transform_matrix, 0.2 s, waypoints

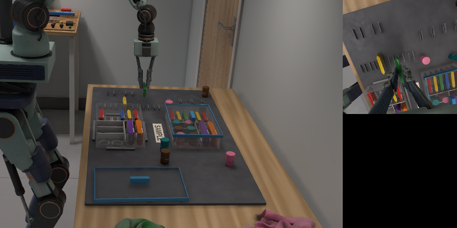R 462 62 130, 2 -1 -100, 100 0 2, 14. Base. Camera 298 -1783 822, 14 90 -41, 99 -12 8
matrix: 0.000 1.000 0.023 0.462 1.000 0.000 -0.010 0.062 -0.010 0.023 -1.000 0.130; gripper: 0.014
base: 0.000 0.000 0.000

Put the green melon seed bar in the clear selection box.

matrix: -0.008 0.999 0.041 0.431 1.000 0.008 -0.011 0.027 -0.011 0.041 -0.999 0.140; gripper: 0.011
